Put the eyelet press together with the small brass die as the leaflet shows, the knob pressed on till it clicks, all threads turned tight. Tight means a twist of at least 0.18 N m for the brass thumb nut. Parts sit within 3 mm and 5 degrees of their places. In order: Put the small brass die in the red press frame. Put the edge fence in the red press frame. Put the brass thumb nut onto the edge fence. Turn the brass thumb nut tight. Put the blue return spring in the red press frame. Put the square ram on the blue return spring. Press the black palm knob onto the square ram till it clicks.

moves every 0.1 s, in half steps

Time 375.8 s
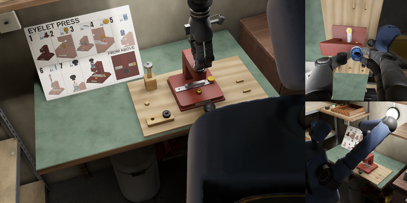C546 R523684471500600500527500404024t500476676i515523678m485522678e623558444

Rt500496500i500504500m500504500
Rt500495500i500504500m500506500
R499496499
Rt500499500i500501500m500502500
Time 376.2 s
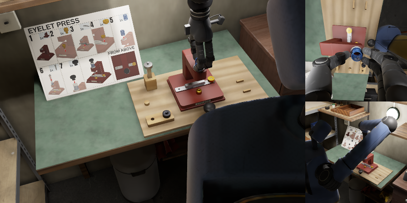C546 R523684471500600500527500404034t500471676i515527678m485527678e623558444

R496490498t500496500i500504500m500504500
R496478498
R487462504500502500500t500497500
R471450510
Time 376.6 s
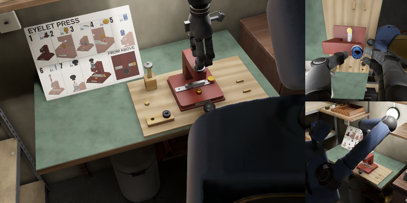C546 R522680471500600500527500404041t500467676i515531678m485531678e623556443

R444458521500502500500e448486493
R416484533500504500500e415502504
R399510540
R396524543
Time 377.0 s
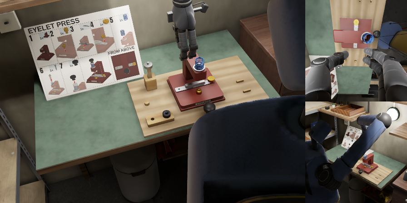C546 R507676478500600499525499403042t500467676i515531678m485531678e607556443

R400532542
R405538538503498500500
R409540534
R415536531503496500500e408540505
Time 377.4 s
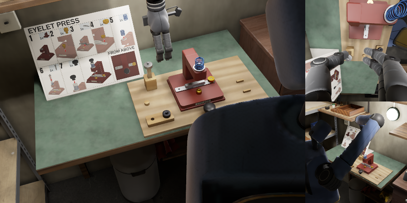C546 R487684486501600499525499403042t500467676i515531678m485531678e586564446

R432528524e428532501
R454516515e455522501
R476506506e480514502
Re496506501
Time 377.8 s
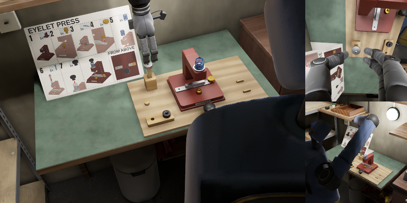C546 R477688490501600499527499404042t500467676i515531678m485531678e574569446

hold
hold
hold
hold
hold
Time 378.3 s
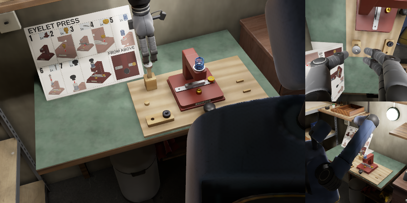C546 R476688490500600500527500404042t500467676i515531678m485531678e574569446

hold
R503496497
hold
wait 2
R500508497
